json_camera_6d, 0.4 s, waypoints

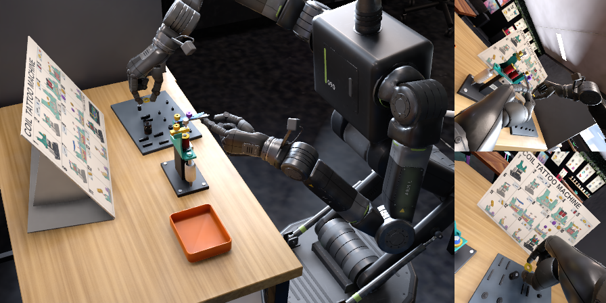R -206 -135 1498, -3 79 61, -92 21 -33, 8, tips 15 30 124, 15 63 126, 7 44 71, -10 40 64, -22 39 58. L -7 -90 1440, -42 -66 62, 90 -25 35, 0, tips 33 -78 95, 28 -110 121, 6 -40 64, -10 -38 59, -22 -38 54. Base. Camera 1798, 0 -78 -62
{"right": {"position": [-0.206, -0.135, 1.498], "rotation": [0.390, 0.568, -0.725, -0.920, 0.215, -0.326], "gripper": 0.008, "thumb": [0.015, 0.030, 0.124], "index": [0.015, 0.063, 0.126], "middle": [0.007, 0.044, 0.071], "ring": [-0.010, 0.040, 0.064], "little": [-0.022, 0.039, 0.058]}, "left": {"position": [-0.007, -0.090, 1.440], "rotation": [0.073, -0.707, -0.704, 0.904, -0.252, 0.346], "gripper": 0.000, "thumb": [0.033, -0.078, 0.095], "index": [0.028, -0.110, 0.121], "middle": [0.006, -0.040, 0.064], "ring": [-0.010, -0.038, 0.059], "little": [-0.022, -0.038, 0.054]}, "base": [0.000, 0.000, 0.000]}

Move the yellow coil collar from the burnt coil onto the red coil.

{"right": {"position": [-0.156, -0.151, 1.382], "rotation": [0.390, 0.569, -0.724, -0.920, 0.217, -0.325], "gripper": 0.004, "thumb": [0.015, 0.033, 0.124], "index": [0.015, 0.060, 0.124], "middle": [0.007, 0.044, 0.071], "ring": [-0.010, 0.040, 0.064], "little": [-0.021, 0.039, 0.057]}, "left": {"position": [-0.007, -0.089, 1.439], "rotation": [0.073, -0.706, -0.705, 0.904, -0.252, 0.346], "gripper": 0.000, "thumb": [0.033, -0.078, 0.095], "index": [0.028, -0.110, 0.121], "middle": [0.006, -0.040, 0.064], "ring": [-0.010, -0.037, 0.059], "little": [-0.022, -0.038, 0.054]}, "base": [0.000, 0.000, 0.000]}
